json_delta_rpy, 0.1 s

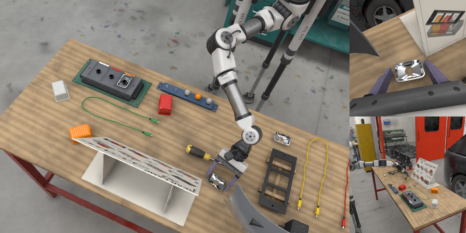R 930 -145 23, 61 -34 -71, -47 -88 2, 78. Base. Camera 1342 -319 1106, -52 -3 -86, -20 98 8

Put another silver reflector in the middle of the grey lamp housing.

{"arm": {"position": {"x": 0.1, "y": -0.4, "z": -1.0}, "grip": 0.69}}
